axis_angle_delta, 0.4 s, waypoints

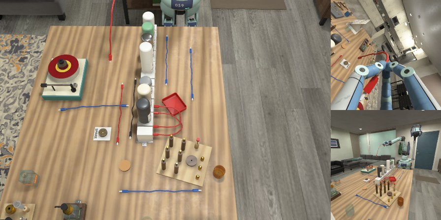R 592 -328 589, 97 -20 -10, -13 -85 51, 0, tips 0 -6 147, 1 3 146, -8 6 147. Base. Camera 1701 -129 1469, -50 0 -87, 1 100 0

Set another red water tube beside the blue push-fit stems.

position: 0.9 8.9 -5.0; rotation: 0.20 0.94 0.27 6.3; gripper: 6.0; thumb: 0.0 3.8 -3.3; index: -3.7 -2.4 -4.9; middle: 4.3 -2.6 -5.1
